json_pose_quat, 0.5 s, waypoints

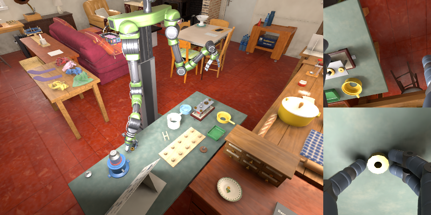R 398 -557 777, 0 0 -100, -20 98 0, 32, tips 0 -25 146, 12 24 147, -12 25 146. L 385 480 1067, 0 0 -100, 34 94 0, 126, tips 0 75 145, 12 -74 147, -12 -74 147. Base. Camera 1136 -902 1875, -56 51 -66, 69 72 -3
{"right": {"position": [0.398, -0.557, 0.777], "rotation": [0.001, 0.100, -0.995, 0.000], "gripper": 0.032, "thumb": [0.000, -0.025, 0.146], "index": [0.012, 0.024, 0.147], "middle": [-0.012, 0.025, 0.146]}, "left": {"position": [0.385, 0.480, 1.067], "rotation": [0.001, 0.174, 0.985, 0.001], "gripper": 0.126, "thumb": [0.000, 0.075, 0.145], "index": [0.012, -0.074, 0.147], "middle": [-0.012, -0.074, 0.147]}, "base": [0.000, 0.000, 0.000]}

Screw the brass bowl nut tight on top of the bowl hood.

{"right": {"gripper": 0.007, "thumb": [0.000, -0.015, 0.144], "index": [0.012, 0.015, 0.146], "middle": [-0.012, 0.016, 0.145]}}
